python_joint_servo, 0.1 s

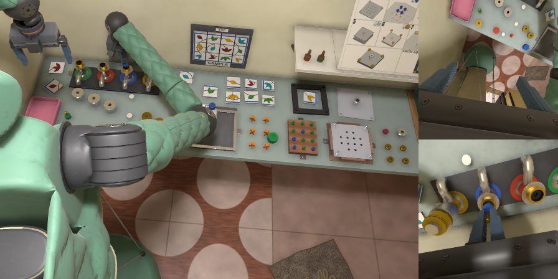R joints 35 28 -40 93 42 -103 47, 788 -195 930, 0 0 -100, 17 98 0, 8. L joints 164 -2 -140 135 -17 33 -126, 443 -36 1347, 0 0 -100, 0 -100 0, 110. Torso joints 896. Camera -303 -366 2200, 47 -10 -88, -11 -99 6
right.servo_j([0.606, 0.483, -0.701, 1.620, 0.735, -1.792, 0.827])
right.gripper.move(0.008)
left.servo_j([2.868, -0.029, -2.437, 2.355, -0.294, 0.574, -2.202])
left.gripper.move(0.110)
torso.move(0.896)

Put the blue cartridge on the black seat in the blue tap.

right.servo_j([0.604, 0.482, -0.703, 1.613, 0.732, -1.785, 0.825])
right.gripper.move(0.000)
